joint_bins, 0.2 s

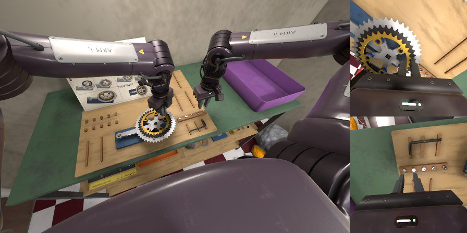R joints 130 55 -134 115 -72 15 -36, 434 -282 935, 0 0 -100, 0 100 0, 23. L joints 116 -5 -114 84 -67 28 35, 454 -81 939, -1 1 -100, 59 -81 -1, 9. Torso joints 688. Base. Camera 123 -26 1387, 53 -19 -83, -33 -94 0

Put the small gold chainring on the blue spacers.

128 128 128 128 128 128 128 54 128 127 128 127 128 128 128 44 128 128 128 128
